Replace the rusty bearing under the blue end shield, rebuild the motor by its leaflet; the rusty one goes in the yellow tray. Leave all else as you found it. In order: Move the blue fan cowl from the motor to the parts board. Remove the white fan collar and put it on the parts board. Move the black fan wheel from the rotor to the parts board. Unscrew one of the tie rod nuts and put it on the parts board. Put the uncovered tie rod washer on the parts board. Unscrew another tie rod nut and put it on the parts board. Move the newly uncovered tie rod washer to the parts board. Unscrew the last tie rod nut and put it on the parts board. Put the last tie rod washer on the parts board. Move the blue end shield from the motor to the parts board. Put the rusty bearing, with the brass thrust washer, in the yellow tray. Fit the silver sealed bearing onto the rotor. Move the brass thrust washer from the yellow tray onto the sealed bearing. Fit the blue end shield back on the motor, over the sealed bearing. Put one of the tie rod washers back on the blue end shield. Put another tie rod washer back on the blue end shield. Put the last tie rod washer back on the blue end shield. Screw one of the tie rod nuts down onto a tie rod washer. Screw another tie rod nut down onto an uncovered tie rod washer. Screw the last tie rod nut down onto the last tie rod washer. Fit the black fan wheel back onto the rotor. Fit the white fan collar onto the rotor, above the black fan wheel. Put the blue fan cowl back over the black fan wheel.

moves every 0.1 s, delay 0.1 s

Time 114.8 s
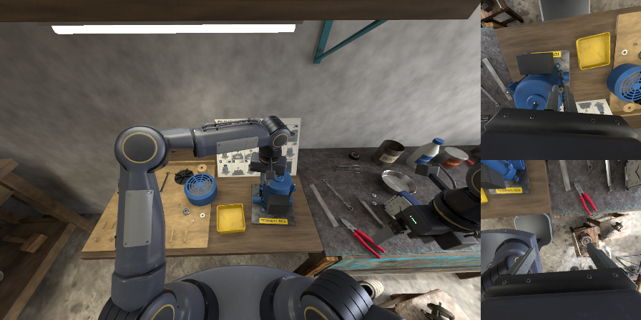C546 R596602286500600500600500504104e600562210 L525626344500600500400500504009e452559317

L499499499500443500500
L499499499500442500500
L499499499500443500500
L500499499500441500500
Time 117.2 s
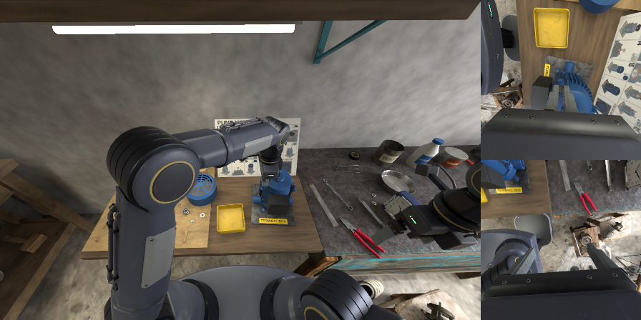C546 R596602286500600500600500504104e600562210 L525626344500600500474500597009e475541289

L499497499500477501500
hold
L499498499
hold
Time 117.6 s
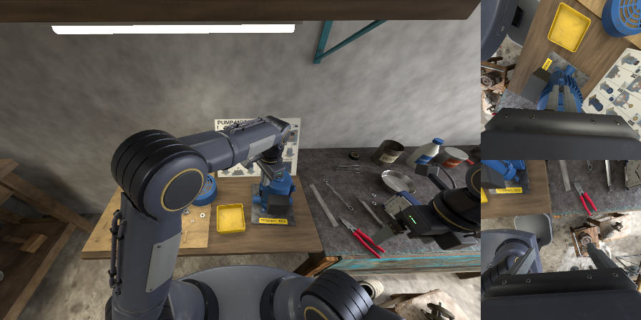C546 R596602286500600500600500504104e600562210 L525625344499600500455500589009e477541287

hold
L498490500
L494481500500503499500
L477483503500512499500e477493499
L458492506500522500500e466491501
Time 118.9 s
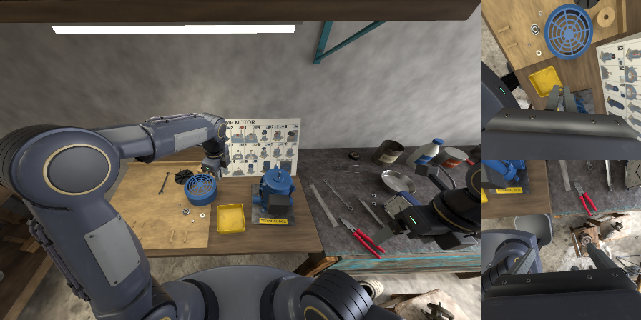C546 R596603286500600500600500504104e600562210 L477629351500600500547500589009e445538287

L448525507500532500500
L449524507501531500500
L448525507501531500500
L449525507500531500500
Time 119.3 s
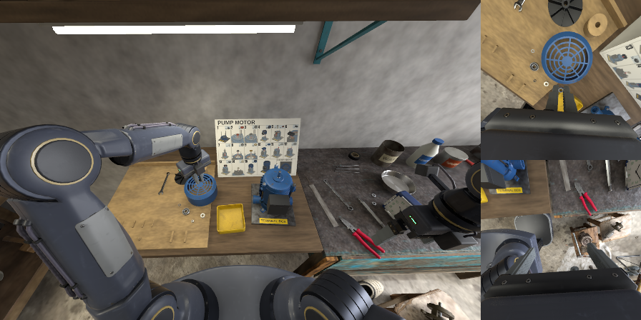C546 R596603286500600500600500504104e600562210 L456639354501600500580499560009e435540290

L449525507500532501500
L450525508500531501500
L454529507501528500500
L459535505500525500500
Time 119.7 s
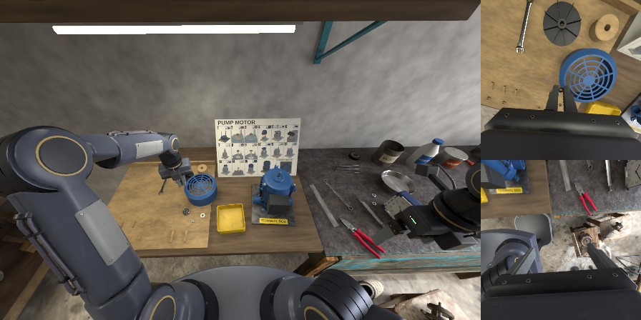C546 R596603286500600500600500504104e600562210 L438649357500600499597500524009e429544294

L472542503500517500500
L486546501500509500500
L496540500
L499530499
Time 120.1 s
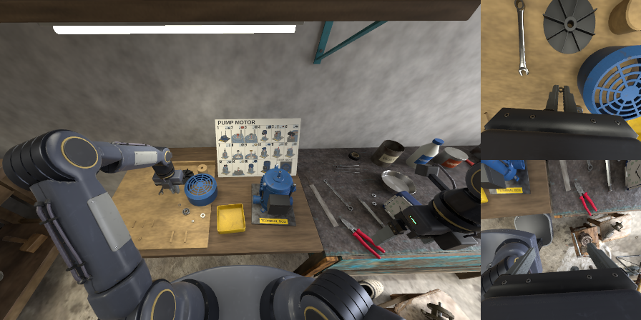C546 R596603286500600500600500504104e601562210 L428668358500600499600500503009e422554304

L500519499501500500500
L500510499
L500504499
hold
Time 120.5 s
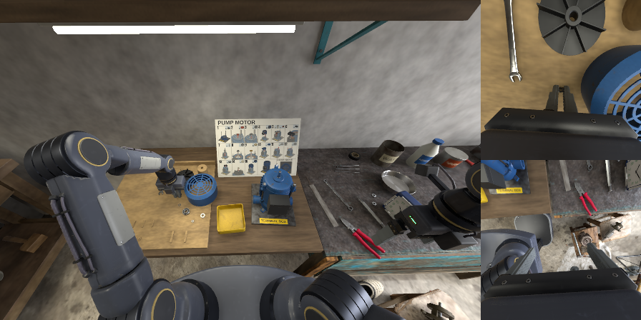C546 R596603286500600500600500504104e600562210 L428674358500600500600500503009e422557307

hold
hold
hold
L500500499
hold
hold
L501500500500500500512
hold
L500500499
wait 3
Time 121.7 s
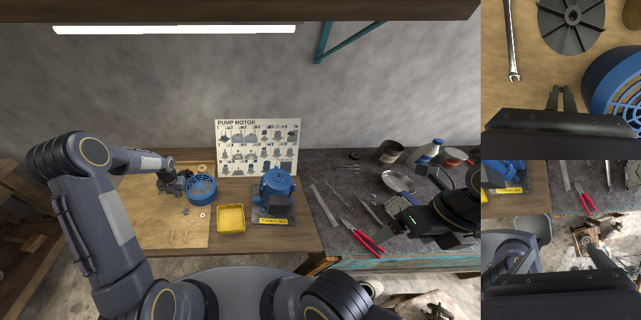C546 R596603286500600500600500504104e600562210 L428674358500600500600500503009e423557307

hold
hold
L500493500
L500482500
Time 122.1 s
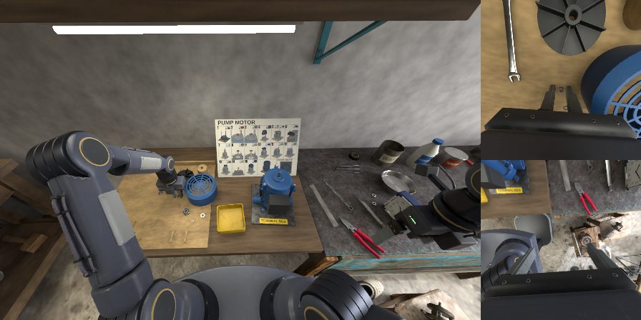C546 R596603286500600500600500504104e600562210 L428674358500600500600500503021e422556307

L500467500
L501454499
L507447498500499500500
L518448496500497500500
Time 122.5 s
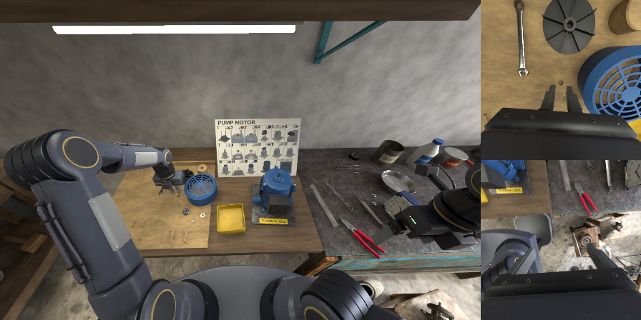C546 R596603286500600500600500504104e600562210 L428659359500600500600500504021e423549298

L532456494500496500500
L544467492500495500500
L551476491499493500500
L553481491499493500500
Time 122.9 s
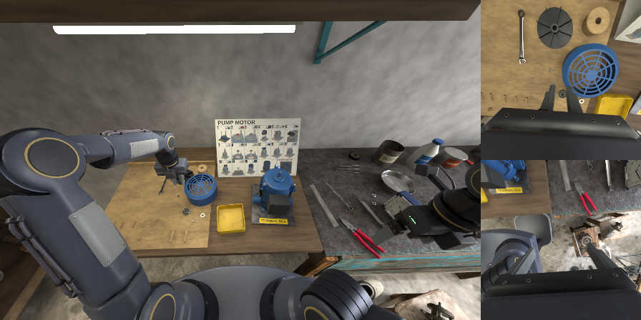C546 R596603286500600500600500504104e600562210 L443643356500600501600500510021e430542291

L553482491500493500500
L553482491500493500500
L554481491500493500500
L553482491500493499500
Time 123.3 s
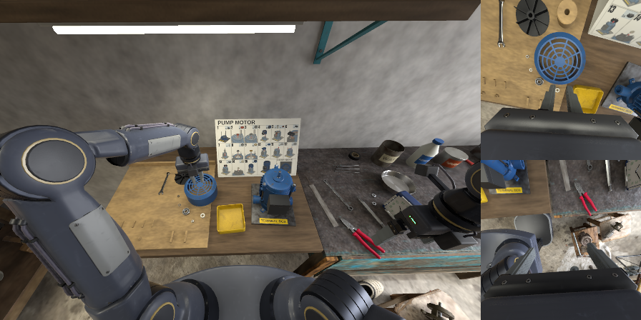C546 R596603286500600500600500504104e600562210 L465635353499600500598501521021e438540290

L553482491500493499500e518499502
L552482491500493500500e519500504
L553481491500493500500
L554481490500493499500
